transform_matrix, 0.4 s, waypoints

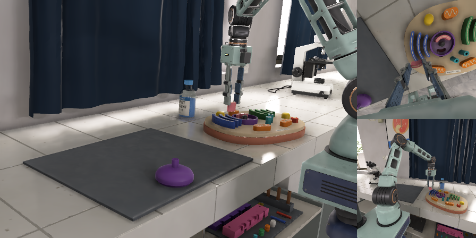R 499 -151 147, 0 1 -100, -16 -99 -1, 37. Base. Camera -204 952 400, 63 -73 -25, -75 -66 5
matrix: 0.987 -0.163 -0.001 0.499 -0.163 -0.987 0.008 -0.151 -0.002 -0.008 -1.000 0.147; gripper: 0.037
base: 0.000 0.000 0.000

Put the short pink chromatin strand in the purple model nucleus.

matrix: 0.969 -0.247 0.001 0.487 -0.247 -0.969 -0.002 -0.244 0.002 0.002 -1.000 0.124; gripper: 0.027
